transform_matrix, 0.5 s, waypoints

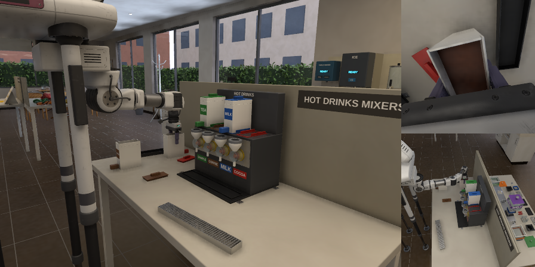R 774 394 837, 0 0 -100, 1 100 0, 60. Base. Camera -71 -1014 1246, 59 78 -21, 80 -60 0
matrix: -1.000 0.009 0.003 0.774 0.009 1.000 -0.002 0.394 -0.003 -0.002 -1.000 0.837; gripper: 0.060
base: 0.000 0.000 0.000

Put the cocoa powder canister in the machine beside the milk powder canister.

matrix: -1.000 0.008 0.004 0.774 0.008 1.000 -0.001 0.394 -0.004 -0.001 -1.000 0.838; gripper: 0.052
